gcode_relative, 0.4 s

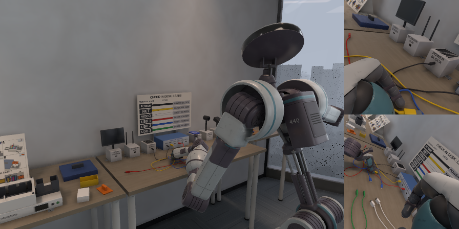R 588 -493 1091, 15 10 -98, 61 78 17, 9, tips 24 37 133, 26 79 135, 9 54 93. L 766 28 819, 69 -28 -67, -36 -93 2, 9, tips 20 -37 153, 23 -79 155, 9 -54 93. Base. Camera -472 917 1425, 81 -55 -18, -56 -83 0

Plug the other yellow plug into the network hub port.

T2 G91 G1 X5.9 Y-3.0 Z-0.9 A0.0 B0.0 C0.0 S9.9
T2 M100 (thumb) 0.9 0.2 0.4
